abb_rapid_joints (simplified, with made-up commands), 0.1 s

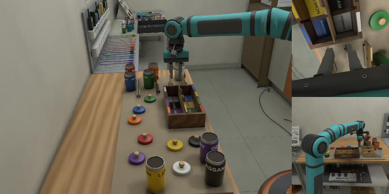R joints 13 8 89 1 83 58, 726 -156 974, 0 1 -100, 95 31 0, 29. Camera 497 961 1466, 29 -84 -47, -95 -30 -5
MoveAbsJ [13.4,8.3,88.5,0.7,83.0,58.2], v10, fine, tool0;
g_MoveTo 28.5;

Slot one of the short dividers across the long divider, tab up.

MoveAbsJ [17.0,12.2,83.6,0.2,83.8,54.6], v300, fine, tool0;
